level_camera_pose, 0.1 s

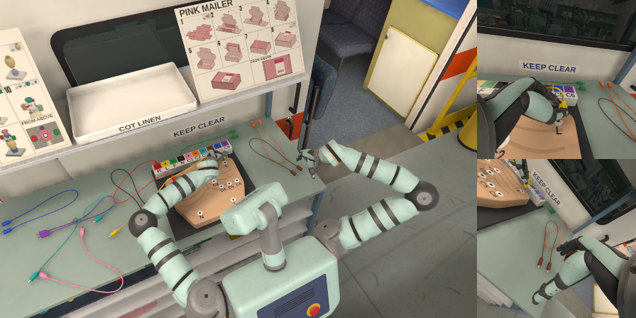R 247 956 762, 0 100 0, -44 0 90, 81, tips 13 -10 103, 18 89 104, 3 90 105. L -80 998 861, 60 64 48, 67 -7 -74, 1, tips 16 -30 104, 14 -49 105, 5 -37 53. Base. Camera 1096, -1 76 65, 100 2 0
R562739440500600500456500590081t500500500i500500500m500500500 L480750465560564548567493426001t500500500i500500500m500500500 B500500500

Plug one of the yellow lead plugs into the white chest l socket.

L480750465559564549567496426000t500478491i504521490m500500501
